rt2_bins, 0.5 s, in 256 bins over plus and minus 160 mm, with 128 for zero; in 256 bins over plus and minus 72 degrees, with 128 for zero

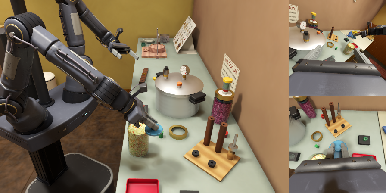R 619 -25 219, 56 43 -71, 61 -79 0, 20. L 286 333 299, 89 -37 -25, -29 -91 29, 110. Base. Camera 888 -599 723, -41 75 -52, 88 48 0

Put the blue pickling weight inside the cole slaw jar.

0 69 158 132 128 128 128 255 128 128 128 128 128 128 0 128 128 128
